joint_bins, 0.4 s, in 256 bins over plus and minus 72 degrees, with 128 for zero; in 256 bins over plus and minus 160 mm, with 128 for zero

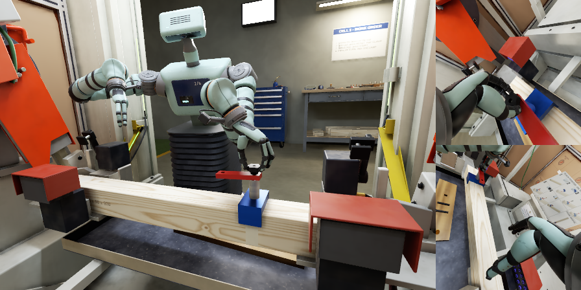R joints 82 67 -44 129 92 -90 70, 527 -112 798, -1 0 -100, 82 58 -1, 81, tips 13 -10 103, 18 89 104, 3 90 105. L joints 62 14 12 89 29 -150 122, 642 343 698, 0 0 -100, -22 -98 -1, 27, tips 14 -19 104, 18 -58 105, 3 -59 105. Torso joints 63. Base. Camera 1166 413 870, -93 -29 -21, -28 96 -4

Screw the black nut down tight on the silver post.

128 128 128 128 128 128 127 255 128 128 128 128 128 128 128 128 128 106 166 113 150 171 186 47 38 128 128 128 128 128 128 128 128 128 128 128 128 128
